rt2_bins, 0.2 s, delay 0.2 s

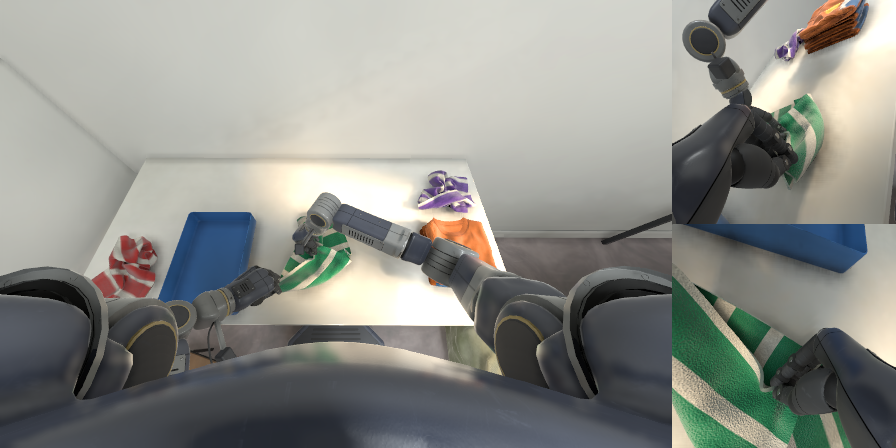R 362 78 37, -24 -26 -94, 40 85 -34, 0, tips 13 41 124, 21 50 126, 4 52 125, -13 47 122, -27 49 109. L 219 160 123, 16 -18 -97, -64 73 -24, 0, tips 13 -50 121, 22 -50 126, 2 -49 126, -13 -47 122, -27 -49 109. Base. Head 0 62. Camera 96 1 730, 47 0 -88, 0 -100 0

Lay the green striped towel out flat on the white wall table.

0 127 122 142 133 123 122 255 128 128 128 128 128 128 128 128 128 128 128 128 128 128 128 128 128 128 128 128 128 255 128 128 128 128 128 128 128 128 128 128 128 128 128 128 128 128 128 128 128 128
